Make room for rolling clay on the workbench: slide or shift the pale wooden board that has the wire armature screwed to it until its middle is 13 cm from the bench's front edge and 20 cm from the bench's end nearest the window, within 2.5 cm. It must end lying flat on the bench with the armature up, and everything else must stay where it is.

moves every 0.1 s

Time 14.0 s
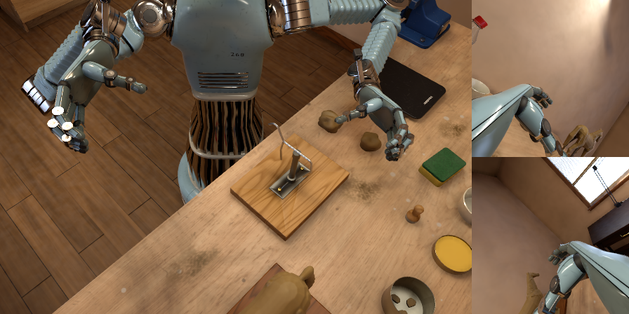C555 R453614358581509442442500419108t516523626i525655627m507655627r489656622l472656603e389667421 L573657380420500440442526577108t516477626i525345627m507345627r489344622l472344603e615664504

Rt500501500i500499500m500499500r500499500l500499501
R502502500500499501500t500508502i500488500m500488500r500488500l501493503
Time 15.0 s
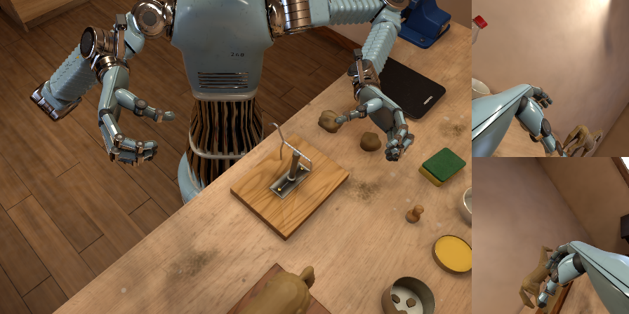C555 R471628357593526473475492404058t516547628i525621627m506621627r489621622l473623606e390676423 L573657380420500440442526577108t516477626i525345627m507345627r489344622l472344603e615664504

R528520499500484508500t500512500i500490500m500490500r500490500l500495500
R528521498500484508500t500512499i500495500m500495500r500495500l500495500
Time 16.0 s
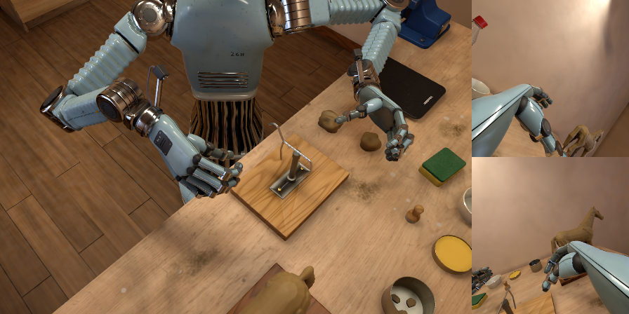C555 R503653358578555530539494408024t516570626i524609627m506611627r489613622l473616606e399675414 L573657380420500440442526577108t516477626i525345627m507345627r489344622l472344603e615664504

R529521502500484509500
R529521503500485508500
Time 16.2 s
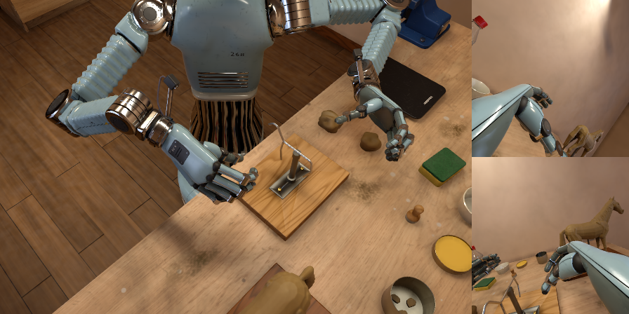C555 R509658359570560539551497414030t516566627i525612627m506612627r489613622l473616606e403675410 L573657380420500440442526577108t516477626i525345627m507345627r489344622l472344603e615664504

R529521504500487507500
R526521505499491505500
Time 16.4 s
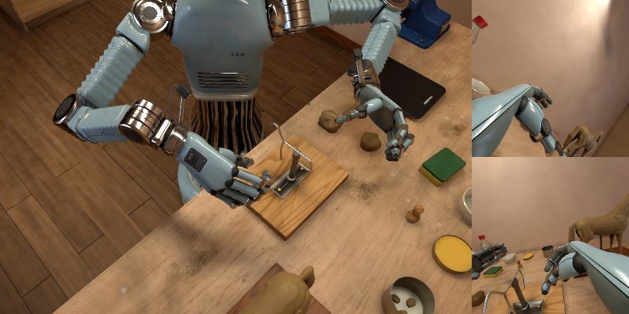C555 R515663360563563545559500419030t516566627i525612627m506612627r489613622l473616606e409675406 L573657380420500440442526577108t516477626i525345627m507345627r489344622l472344603e615664504

R522518506499497502500
R517516507
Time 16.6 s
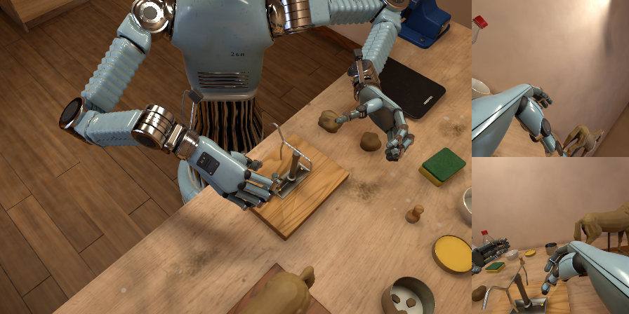C555 R520668362561564546560500420030t516566627i525612627m506612627r489613622l473616606e412676405 L573657380420500440442526577108t516477626i525345627m507345627r489344622l472344603e615664504

R514513507
R510510505
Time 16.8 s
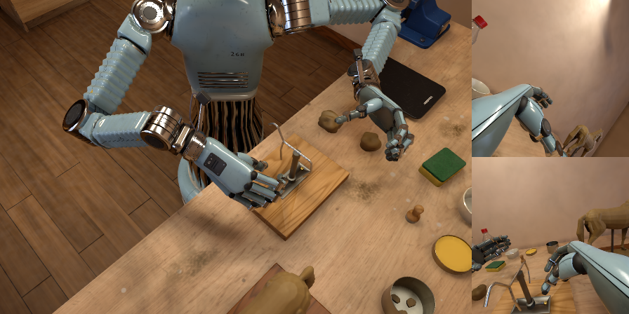C555 R523670363562564546560500420030t516566627i525612627m506612627r489613622l473616606e413678405 L573657380420500440442526577108t516477626i525345627m507345627r489344622l472344603e615664504

R507507505500500500500
R504504504
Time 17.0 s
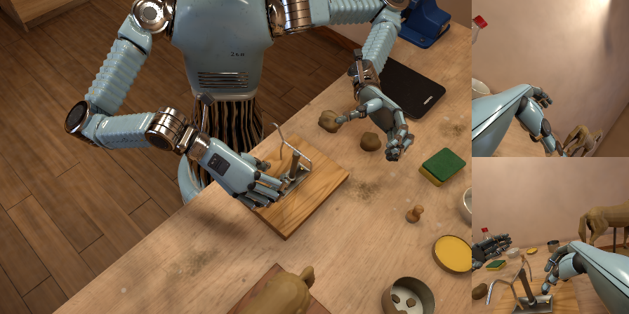C555 R524672364561564546560500420030t516566627i525612627m506612627r489613622l473616606e414679405 L573657380420500440442526577108t516477626i525345627m507345627r489344622l472344603e615664504

hold
hold
R500501500
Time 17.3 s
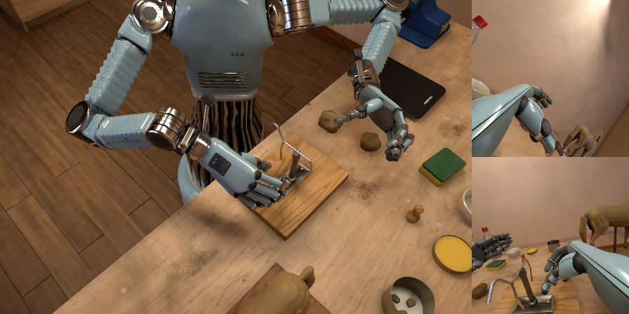C555 R524672364561564546560500420030t516566627i525612627m506612627r489613622l473616606e414680405 L573657380420500440442526577108t516477626i525345627m507345627r489344622l472344603e615664504

R504503503
R508506506
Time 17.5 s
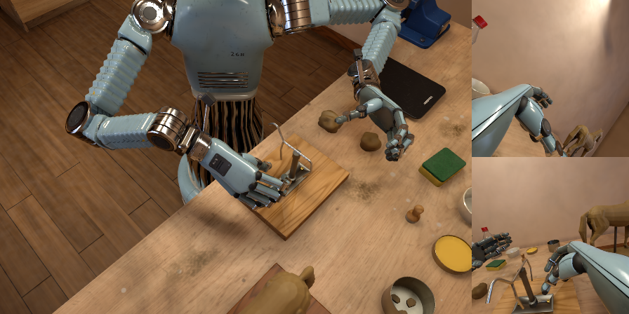C555 R525673365561564546560500420030t516566627i525612627m506612627r489613622l473616606e415680405 L573657380420500440442526577108t516477626i525345627m507345627r489344622l472344603e615664504

R513509510
R516510513
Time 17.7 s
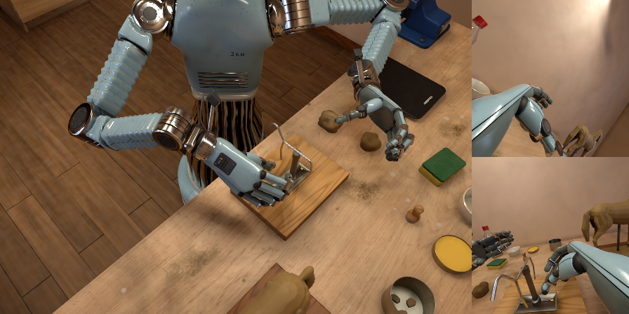C555 R528675367561564546560500420030t516566627i525612627m506612627r489613622l473616606e416682405 L573657380420500440442526577108t516477626i525345627m507345627r489344622l472344603e615664504

R516507513
R515503512
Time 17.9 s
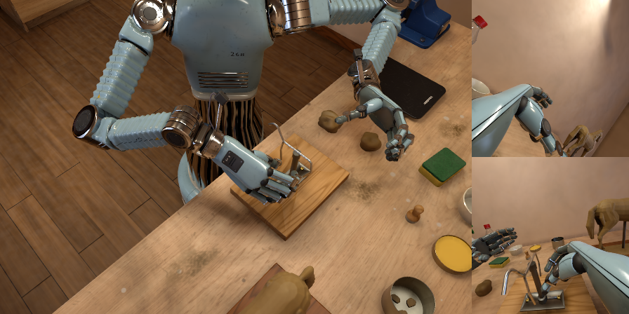C555 R531677369562564546560500420030t516566627i525612627m506612627r489613622l473616606e418683405 L573657380420500440442526577108t516477626i525345627m507345627r489344622l472344603e615664504

R513501511
R511501509
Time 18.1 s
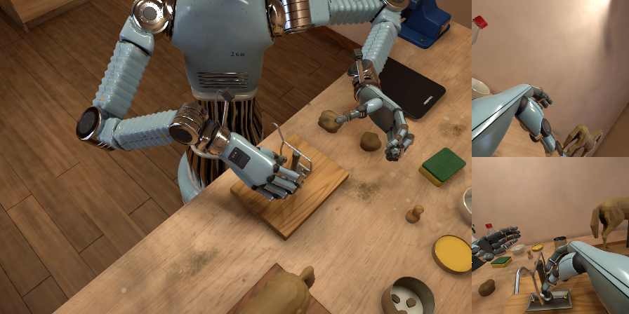C555 R534677372561564546560500420030t516566627i525612627m506612627r489613622l473616606e420684405 L573657380420500440442526577108t516477626i525345627m507345627r489344622l472344603e615664504

R508500506
R506500504
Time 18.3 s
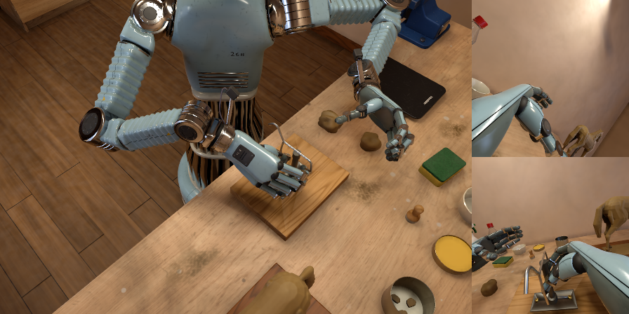C555 R536677373562564546560500420030t516566627i525612627m506612627r489613622l473616606e422684404 L573657380420500440442526577108t516477626i525345627m507345627r489344622l472344603e615664504

R503500503
hold
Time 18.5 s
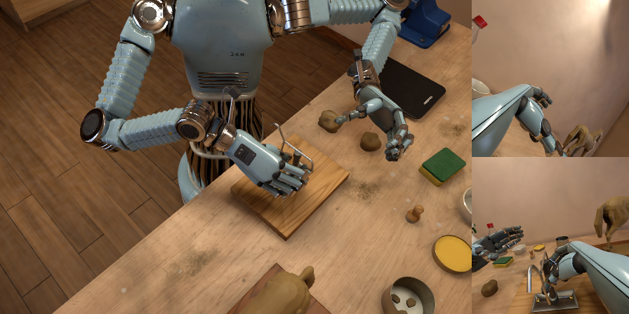C555 R537677374562564545559500419030t516566627i525612627m506612627r489613622l473616606e422684404 L573657380420500440442526577108t516477626i525345627m507345627r489344622l472344603e615664504

hold
hold
R501500501t500505501i500495500m500495500r500495500l500495500
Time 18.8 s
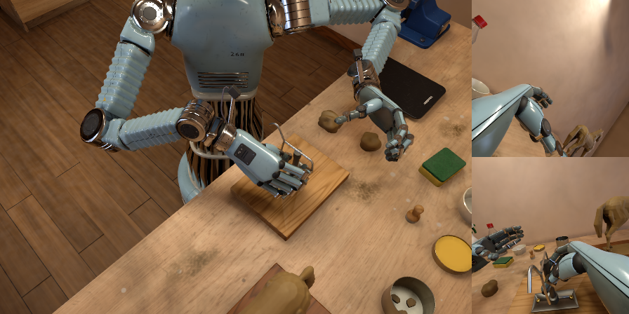C555 R537677374562564545559500419030t516566627i525612627m506612627r489613622l473615606e422684404 L573657380420500440442526577108t516477626i525345627m507345627r489344622l472344603e615664504

Rt500507499
Rt500507499i500495500m500495500r500495500l500495500
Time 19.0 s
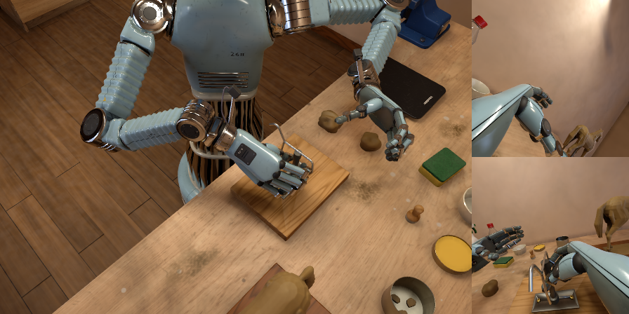C555 R537677374562564546559500420021t516571627i525608627m506608627r489609622l473611606e422684404 L573657380420500440442526577108t516477626i525345627m507345627r489344622l472344603e615664504

Ri500496500m500495500r500495500l500495500
Ri500496500m500495500r500495500l500495500
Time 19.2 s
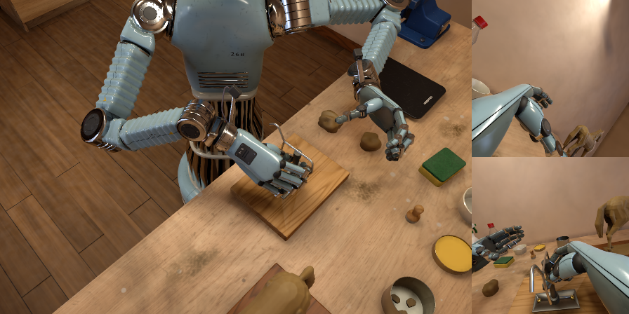C555 R537677374562564546560500420015t516574626i525606627m506605627r489606623l472608606e422684404 L573657380420500440442526577108t516477626i525345627m507345627r489344622l472344603e615664504

Ri500496500m500495500r500495500l500495500
Ri500496500m500495500r500495500l500495500
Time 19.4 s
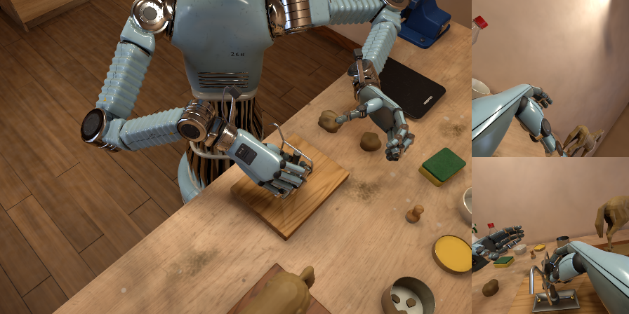C555 R537677374561564546560500420011t517575627i525603627m506603627r489603623l472605606e423684404 L573657380420500440442526577108t516477626i525345627m507345627r489344622l472344603e615664504

Rt500497501i500496500m500501500r500495500l500495500
Rt499494501i500496500r500495500l500495500
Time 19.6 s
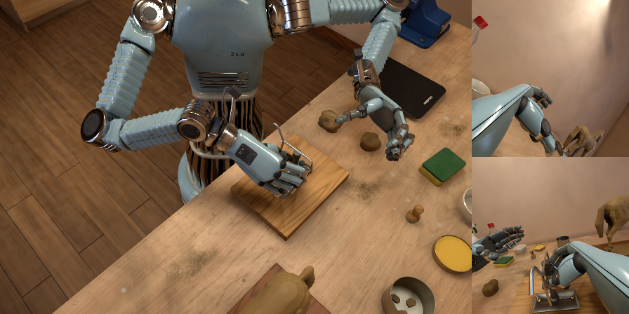C555 R537677374561564546560500420013t516573627i525601627m506603627r489600623l472602606e423684404 L573657380420500440442526577108t516477626i525345627m507345627r489344622l472344603e615664504

Ri500496500r500495500l500495500
Ri500496500r500495500l500496500
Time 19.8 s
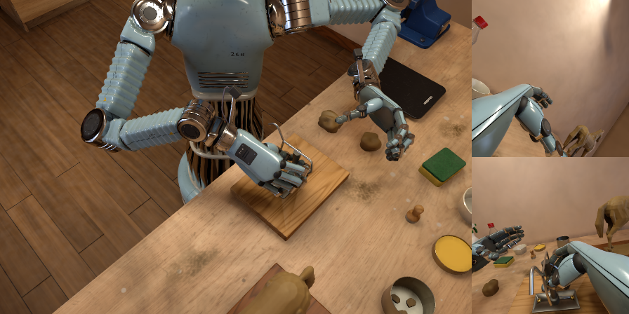C555 R537677374561564546560500420015t516569628i525599627m506604627r489596623l472599606e423684404 L573657380420500440442526577108t516477626i525345627m507345627r489344622l472344603e615664504

Rt500503500i500501500r500499500l501500500
Rt501511497i500499499m500498499r500501500l500501500
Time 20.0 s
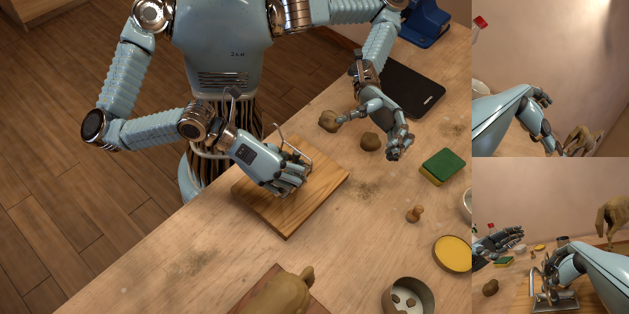C555 R537677374561564546560500420014t516571628i525599627m506604627r489595623l473598606e423684404 L573657380420500440442526577108t516477626i525345627m507345627r489344622l472344603e615664504

Rt501515495i499496498m500496499l500502500
Rt501515494i499493498m500496499
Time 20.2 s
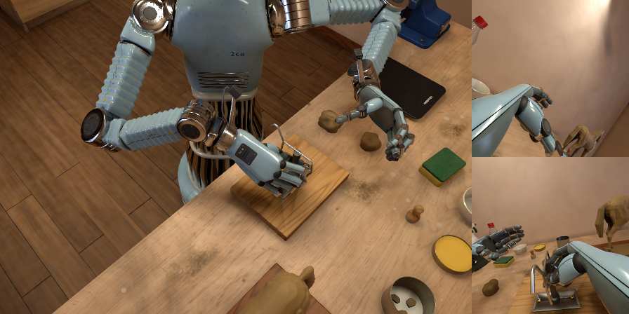C555 R537677374561564546560500420006t516578626i525598626m506603627r489597622l472599606e423684404 L573657380420500440442526577108t516477626i525345627m507345627r489344622l472344603e615664504

Rt501507497i499496499
R497499498t501506498i499496499r500499500
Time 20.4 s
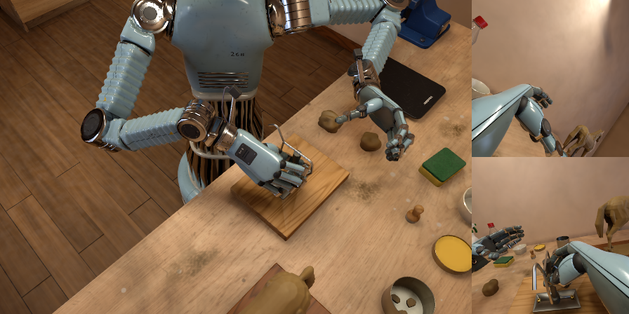C555 R537677374561564546560500420005t516579625i524597627m507603627r489597622l472600606e422684404 L573657380420500440442526577108t516477626i525345627m507345627r489344622l472344603e615664504

R494499495l500499500
R490499491501501500500
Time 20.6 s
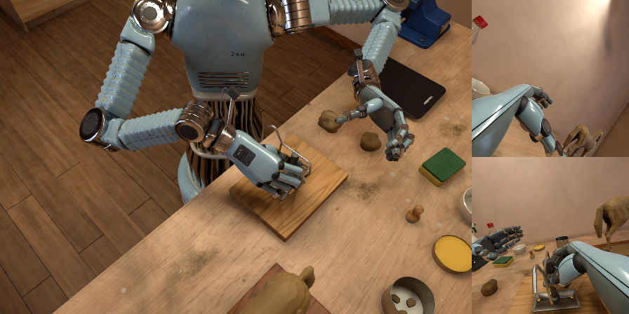C555 R536677373561564546560500420006t516578626i524597627m507603627r489596622l472599606e422684404 L573657380420500440442526577108t516477626i525345627m507345627r489344622l472344603e615664504

R486500487501502500500t501508497i500495499m500496499
R481499483500502500500t501509496
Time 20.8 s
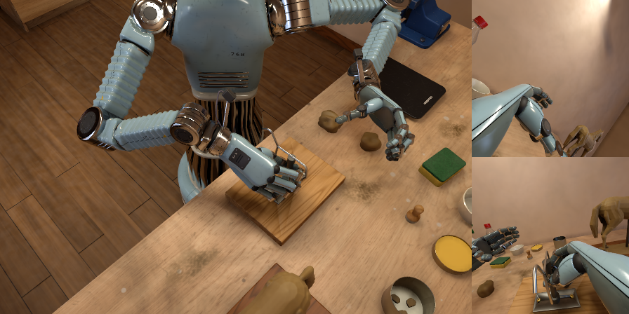C555 R533677370562564545559500419005t516578626i525597627m507603627r489596622l472599606e420684405 L573657380420500440442526577108t516477626i525345627m507345627r489344622l472344603e615664504

R477499479500502500500t501510496i499494498m500495499
R473499475500502500500
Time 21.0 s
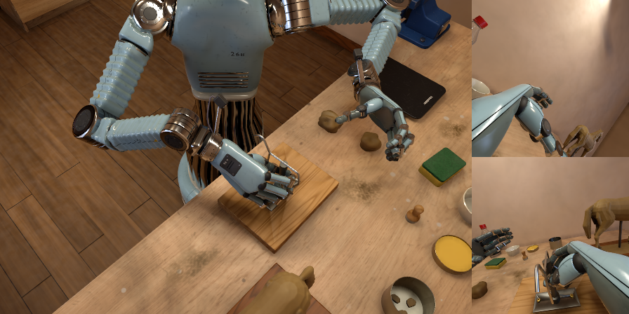C555 R528677365562564545558500418005t516579625i525596627m507603627r489596622l472599606e417683405 L573657380420500440442526577108t516477626i525345627m507345627r489344622l472344603e615664504

R469499472500503500500t501509497
R467499470500503500500
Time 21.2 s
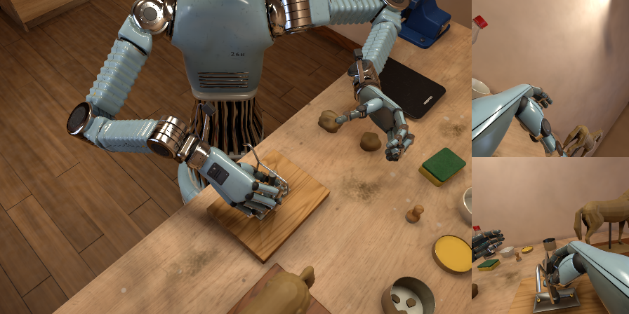C555 R522677359563564543556500417005t516579626i524596627m507603627r489596622l472599606e414682407 L573657380420500440442526577108t516477626i525345627m507345627r489344622l472344603e615664504

R466499469500503500500
R466500469500504500500
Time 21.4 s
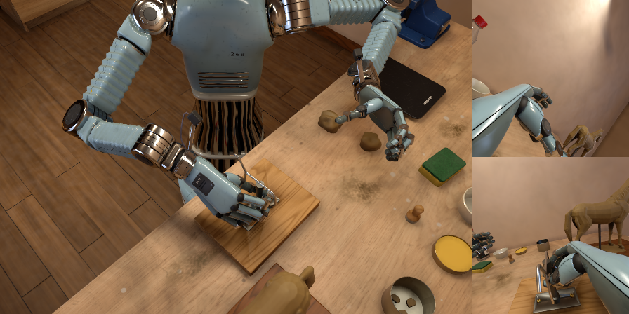C555 R514677353564564542554500416005t516579626i524596627m507603627r489596622l472599606e411681408 L573657380420500440442526577108t516477626i525345627m507345627r489344622l472344603e615664504

R467500469500504500500
R467499469500503500500
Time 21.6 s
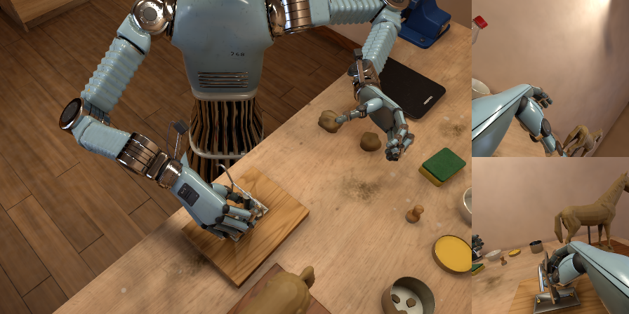C555 R508677346565564540552500415005t516579626i524596627m507603627r489595622l472599606e410680408 L573657380420500440442526577108t516477626i525345627m507345627r489344622l472344603e615664504

R466499469500503500500
R466499470500503500500
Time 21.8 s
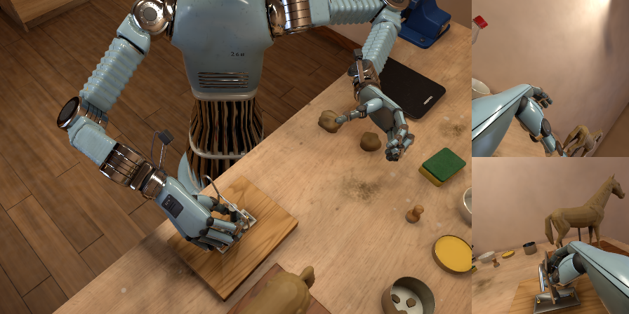C555 R501677339566564539551501414004t516579626i524596627m507603627r489595622l472599606e409679408 L573657380420500440442526577108t516477626i525345627m507345627r489344622l472344603e615664504

R467500470500504500500
R467500470500504500500
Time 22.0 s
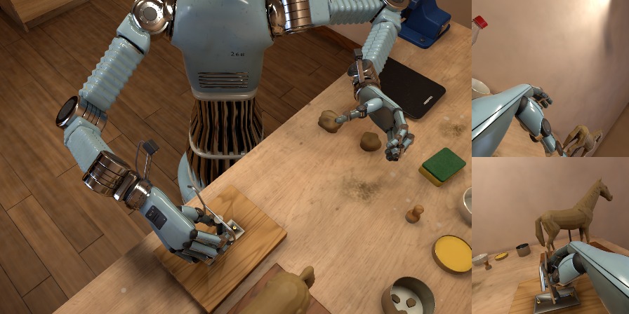C555 R494677333567564538549500413004t516579626i524596627m507603627r489595622l472599606e408678408 L573657380420500440442526577108t516477626i525345627m507345627r489344622l472344603e615664504

R467500470500503500500
R467499470500503500500
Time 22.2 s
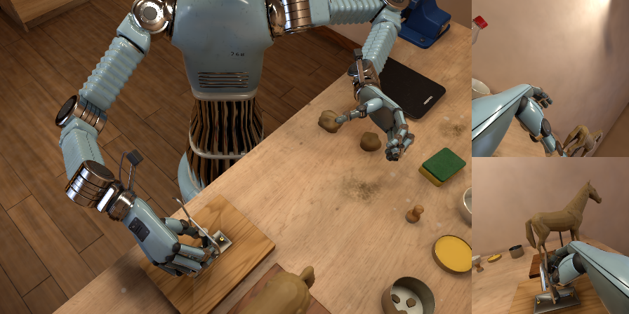C555 R486677326568564537547500412004t516579626i524596627m507603627r489595622l472599606e409677407 L573657380420500440442526577108t516477626i525345627m507345627r489344622l472344603e615664504

R467499471500504500500
R470500473
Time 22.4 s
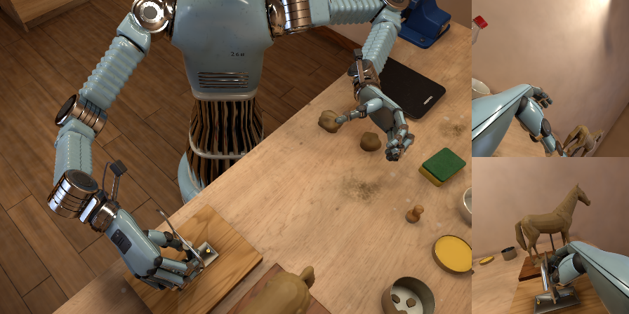C555 R479677320568564535545500411004t516579626i524596627m507603627r489595622l472599606e410674405 L573657380420500440442526577108t516477626i525345627m507345627r489344622l472344603e615664504

R473500476500503500500
R478500479
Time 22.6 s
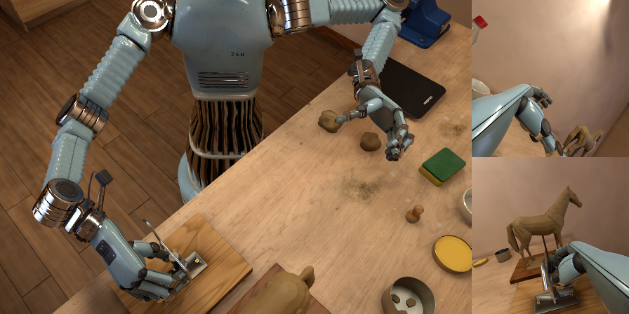C555 R474677315569564534544500410004t516579626i524596627m507603627r489595622l472599606e412672403 L573657380420500440442526577108t516477626i525345627m507345627r489344622l472344603e615664504

R481500483500502500500
R484500486500502500500
